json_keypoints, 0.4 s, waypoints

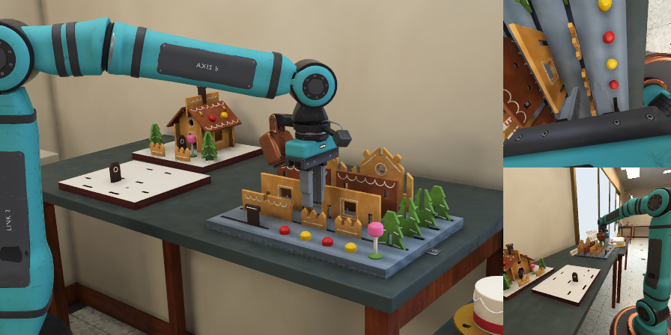R 553 -284 72, -1 0 -100, -97 -23 1, 26. Camera -232 -1210 474, 55 79 -27, 81 -58 -4
{"arm": {"points": [553.8, -284.0, 192.5, 575.6, -278.9, 72.4, 530.8, -289.3, 72.6]}}

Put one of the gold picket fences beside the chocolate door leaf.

{"arm": {"points": [553.9, -283.1, 154.4, 575.7, -278.0, 34.3, 530.9, -288.4, 34.5]}}
